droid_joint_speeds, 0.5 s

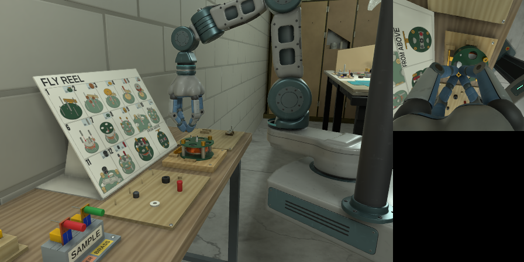R joints -1 -33 -1 119 0 62 -141, 475 170 105, 0 0 -100, -100 9 0, 8, tips 0 -13 157, 14 0 157, 0 14 157, -13 0 157. Torso joints 583. Base. Camera -233 713 317, 75 -62 -25, -64 -77 -1

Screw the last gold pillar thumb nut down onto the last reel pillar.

[0.12, 0.01, 0.05, 0.00, 0.01, -0.05, -0.27, 1.00, 0.000, 0.000, 0.000, 0.000, 0.000, 0.000, 0.000, 0.000, 0.000, 0.000, 0.000, 0.000, 0.000, 0.000, 0.000, 0.000]
